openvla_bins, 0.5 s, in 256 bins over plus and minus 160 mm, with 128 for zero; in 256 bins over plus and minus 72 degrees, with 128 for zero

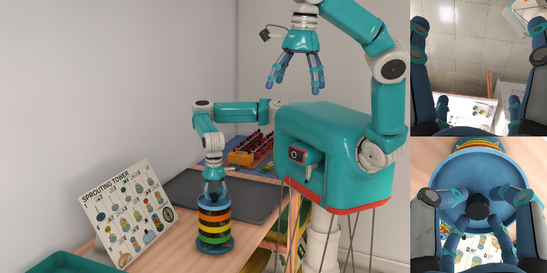R 33 221 1582, 2 95 32, -61 26 -75, 38, tips 0 -25 123, 26 0 123, 0 26 123, -26 0 123. L 214 -123 1001, -7 96 28, -39 -28 88, 126, tips 0 73 123, 73 0 123, 0 -73 123, -73 0 123. Base. Camera 916, -2 -95 -31

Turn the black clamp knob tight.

128 128 128 126 30 95 77 128 128 128 128 128 128 128 128 128 128 128 128 128 128 128 128 128 128 255 128 128 128 128 128 128 128 128 128 128 128 128 128 128 128
